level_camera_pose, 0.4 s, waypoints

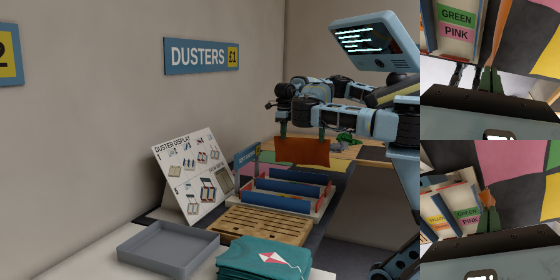R 332 341 1620, 0 100 1, 47 -1 88, 2. L 483 339 1540, 0 100 1, 47 -1 88, 2. Base. Camera 551, 0 21 98, 100 1 0
R583585655500600501547499588002 L621585635500600501547499588002 B500500500

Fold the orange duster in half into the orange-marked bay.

R583585655500600501547499588000 L621585635500600501547499588000 B500563500
